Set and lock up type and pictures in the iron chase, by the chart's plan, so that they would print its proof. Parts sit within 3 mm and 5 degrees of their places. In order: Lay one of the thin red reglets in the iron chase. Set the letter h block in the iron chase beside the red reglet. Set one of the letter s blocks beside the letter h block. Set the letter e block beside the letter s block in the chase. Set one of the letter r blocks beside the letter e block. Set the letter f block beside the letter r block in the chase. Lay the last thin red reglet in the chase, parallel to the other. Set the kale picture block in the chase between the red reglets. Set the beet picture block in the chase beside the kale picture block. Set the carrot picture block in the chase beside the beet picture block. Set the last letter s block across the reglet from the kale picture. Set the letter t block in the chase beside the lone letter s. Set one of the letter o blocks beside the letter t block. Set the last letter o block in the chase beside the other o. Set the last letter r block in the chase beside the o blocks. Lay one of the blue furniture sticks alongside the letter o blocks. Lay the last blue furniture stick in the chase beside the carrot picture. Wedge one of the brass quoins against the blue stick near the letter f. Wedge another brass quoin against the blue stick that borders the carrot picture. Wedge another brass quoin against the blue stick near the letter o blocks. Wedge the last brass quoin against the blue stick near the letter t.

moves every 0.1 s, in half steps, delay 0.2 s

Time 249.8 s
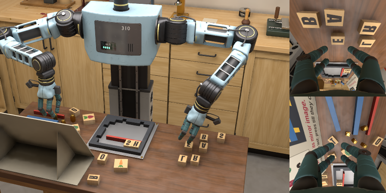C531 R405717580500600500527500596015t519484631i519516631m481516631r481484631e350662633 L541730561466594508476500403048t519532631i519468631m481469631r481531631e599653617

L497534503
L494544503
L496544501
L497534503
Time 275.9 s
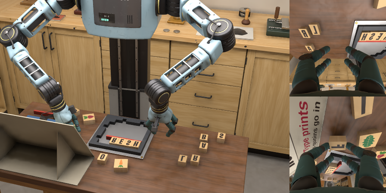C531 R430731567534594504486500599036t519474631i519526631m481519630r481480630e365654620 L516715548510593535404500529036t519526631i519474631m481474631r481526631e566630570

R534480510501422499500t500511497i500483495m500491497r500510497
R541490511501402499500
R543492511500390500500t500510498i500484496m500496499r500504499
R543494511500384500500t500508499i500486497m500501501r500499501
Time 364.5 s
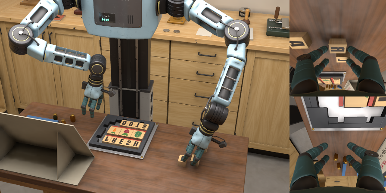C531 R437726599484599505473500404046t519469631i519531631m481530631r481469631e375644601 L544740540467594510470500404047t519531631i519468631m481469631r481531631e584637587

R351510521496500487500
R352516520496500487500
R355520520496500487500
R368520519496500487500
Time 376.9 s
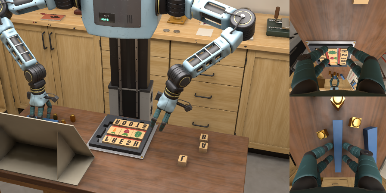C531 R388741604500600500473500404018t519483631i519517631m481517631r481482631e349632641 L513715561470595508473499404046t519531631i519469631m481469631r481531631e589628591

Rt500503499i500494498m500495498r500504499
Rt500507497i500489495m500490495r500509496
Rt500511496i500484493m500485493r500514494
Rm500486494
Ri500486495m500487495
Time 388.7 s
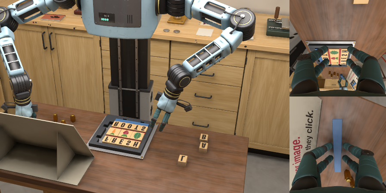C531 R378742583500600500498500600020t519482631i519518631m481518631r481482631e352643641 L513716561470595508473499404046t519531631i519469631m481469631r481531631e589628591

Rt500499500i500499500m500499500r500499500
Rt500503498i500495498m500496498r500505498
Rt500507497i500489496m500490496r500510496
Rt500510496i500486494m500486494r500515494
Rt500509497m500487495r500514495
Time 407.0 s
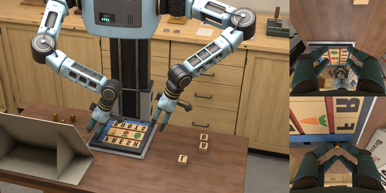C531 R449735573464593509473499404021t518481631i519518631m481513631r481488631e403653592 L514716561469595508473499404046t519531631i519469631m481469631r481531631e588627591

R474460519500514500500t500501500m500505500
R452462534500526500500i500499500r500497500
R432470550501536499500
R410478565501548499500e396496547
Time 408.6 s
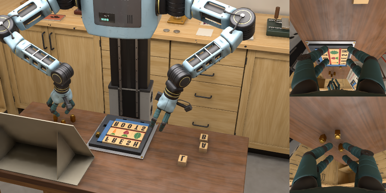C531 R410728600482594529415500448023t518481631i519520631m481520631r481480631e360645620 L513716561469595508473499404046t519531631i519469631m481469631r481531631e588627591

R500516503500498500500
R499534501500494500500
R499544501
R499542501499494499500
R501536501
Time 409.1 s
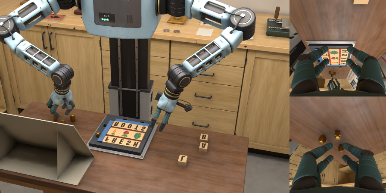C531 R410732601481594529416500446023t518481631i519520631m481520631r481480631e361647619 L513716561469595508473499404046t519531631i519469631m481469631r481531631e588627591

R500528503
hold
hold
R499502501500500500500
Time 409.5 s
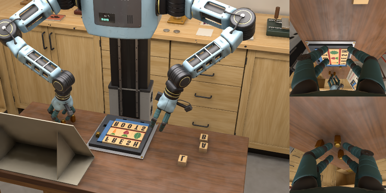C531 R410737600481594529417500444023t518481631i519520631m481520631r481480631e362649619 L513716561469595508473499404046t519531631i519469631m481469631r481531631e588627591

hold
hold
hold
Rt500504500i500496500m500496500r500505500
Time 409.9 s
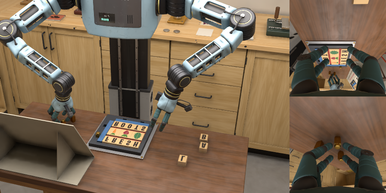C531 R410738600481594529417500444023t518481631i519519631m481520631r481480631e363649619 L513716561469595508473499404046t519531631i519469631m481469631r481531631e588627591

hold
Ri500496500m500496500r500505500
Rt500504500i500496500m500496500r500505500
Ri500496500m500496500r500505500
Rt500499500i500499500m500496500r500505500
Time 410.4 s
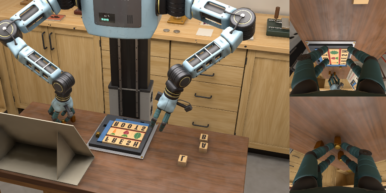C531 R410738600481594529417500444015t518485631i519515631m481515631r481486631e363649619 L513716561469595508473499404046t519531631i519469631m481469631r481531631e588627591

Rt500498500i500501500m500496500r500505500
Rm500496500r500505500
Rm500496500r500505500
Rm500496500r500504500
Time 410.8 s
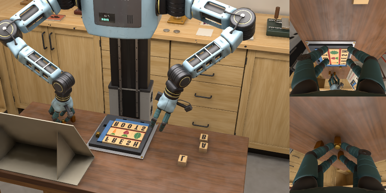C531 R410738600481594529417500444016t518483631i519516631m481510631r481492631e363649619 L513716561469595508473499404046t519531631i519469631m481469631r481531631e588627591

Rm500496500r500503500
Rm500496500
Rt500505499i500492498m500493497r500508497
Rt500514494i500478490m500480488r500522487
Rt500499500i500498500m500497499r500502499
Rt500508497i500488495m500486493r500514492
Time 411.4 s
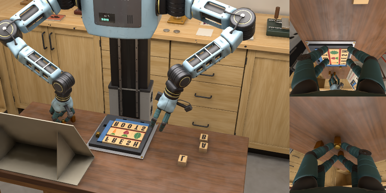C531 R410738600481594529417500444013t518485631i519514631m481507631r481495631e363649619 L513716561469595508473499404046t519531631i519469631m481469631r481531631e588627591

Rt500517492i500475487m500474484r500527483
Rt500524487i500467478m500465474r500535473
Rt500522488m500466475r500534474
Rt500521489
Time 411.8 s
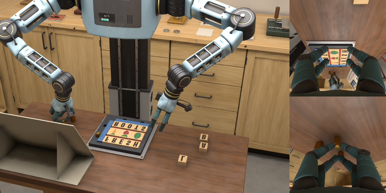C531 R410738600481594529417500444010t518487629i519513630m481506630r481496631e363649619 L513716561469595508473499404046t519531631i519469631m481469631r481531631e588627591

hold
hold
R501484501
R501458501
R507436502500496500500
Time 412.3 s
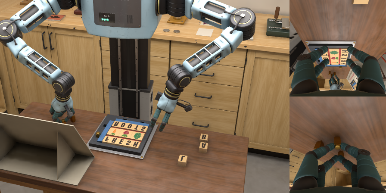C531 R410737600481594529417500444009t518487629i519512630m481506630r481496631e362649619 L513716561469595508473499404046t519531631i519469631m481469631r481531631e588627591

R520424501500490500500
R538434497500482500500
R561452492500472500500
R585470486501460501500
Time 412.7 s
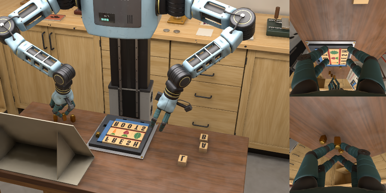C531 R414726600479594527421500439009t518487629i519512630m481506630r481496631e361645618 L513716561470595508473499404046t519531631i519469631m481469631r481531631e588627591

R607482483501450501500
R621490480500444500500
R629498481501442499500
R625506482501444499500
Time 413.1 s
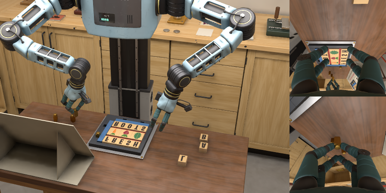C531 R431723596472594520441500419009t518487629i519512630m481506630r481496631e373649606 L513716561470595508473499404046t519531631i519469631m481469631r481531631e588627591

R611512484499448499500
R590514488499458499500
R567512490499468499500
R543508496499480499500
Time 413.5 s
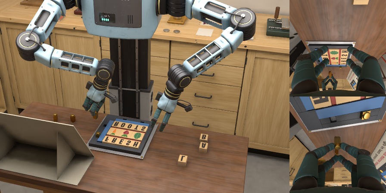C531 R449725594467594512467500406009t518487629i519512630m481506630r481496631e392653596 L514716561469595508473499404046t519531631i519469631m481469631r481531631e588627591

R521504499
hold
hold
R499498501
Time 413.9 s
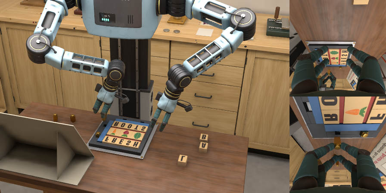C531 R454726593467594510473500404009t518487629i519512630m481506630r481496631e398654594 L513716561469595508473499404046t519531631i519469631m481469631r481531631e588627591

hold
R499500501
R499510501497500500500
R497520503497498503500
R497526503497498503500t500520490i500467478
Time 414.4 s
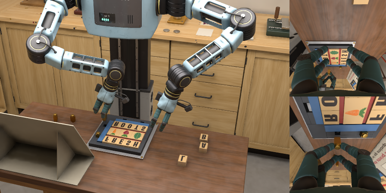C531 R454726593467594509473500404009t518487629i519512630m481506630r481496631e398654594 L514716561469595508473499404046t519531631i519469631m481469631r481531631e588627591

R497526503
R500520503
R501514501
R501508501
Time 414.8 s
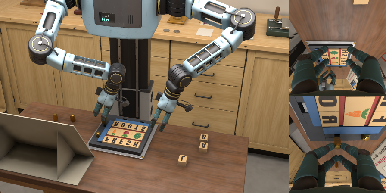C531 R453730593465593508474498404009t518487629i519512630m481506630r481496631e400656594 L514716561469595508473499404046t519531631i519469631m481469631r481531631e588627591

R501506501
R501508501
R500514503
R499518501
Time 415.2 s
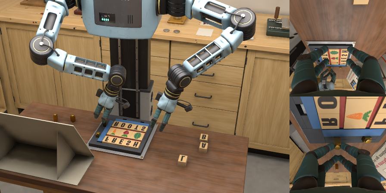C531 R454732593465593508474498404009t518487629i519512630m481506630r481496631e401656595 L514716561469595508473499404046t519531631i519469631m481469631r481531631e588627591

R497520503
R497520503
R498518504
R498516504
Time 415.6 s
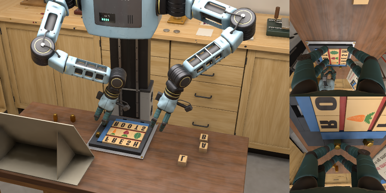C531 R454736593465594508474498404009t518487629i519512630m481506630r481496631e401657595 L514716561469595508473499404046t519531631i519469631m481469631r481531631e588627591

R499514501
R497514503
R497514503
hold
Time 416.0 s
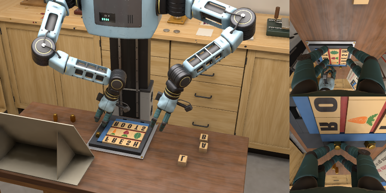C531 R454737593466594508474498404009t518487629i519512630m481506630r481496631e402658595 L513716561469595508473499404046t519531631i519469631m481469631r481531631e588627591

Rt501521489i500468479
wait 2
R499504501
R500498500
R500494500
R500492500
